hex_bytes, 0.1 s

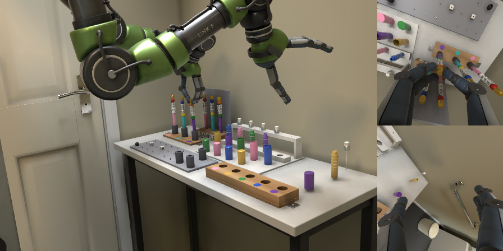R 267 116 927, 78 58 26, 61 -79 -5, 126, tips 0 -75 146, 12 74 147, -12 74 147. L -5 250 1438, 1 100 0, -75 1 66, 11, tips 0 14 145, 12 -15 147, -12 -12 146. Base. Camera 416, -2 24 97, 100 7 0

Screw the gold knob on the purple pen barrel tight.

80080080080080080000080080080080080080080080080080080B8027E57E6794E62800800800800800800800800800800800800
